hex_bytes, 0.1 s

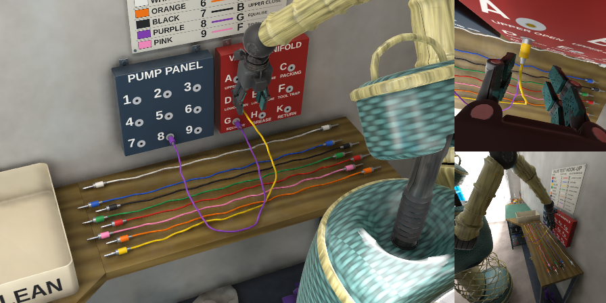R 74 981 1389, -7 97 21, 95 0 33, 56. Base. Camera 2007, 1 64 77, 100 -1 0

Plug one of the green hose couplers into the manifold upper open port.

7BA8A27D57DF7E88D47FB800800800
